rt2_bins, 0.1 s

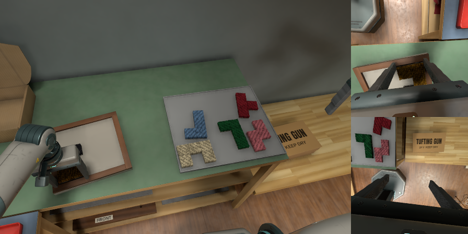R 449 -287 269, 0 0 -100, 0 -100 0, 128. L 407 612 50, 0 0 -100, -18 98 0, 88. Base. Camera 78 331 813, 58 -11 -81, -13 -99 4

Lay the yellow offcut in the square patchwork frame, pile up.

0 128 128 128 128 128 128 0 128 128 128 128 128 128 100 128 128 128
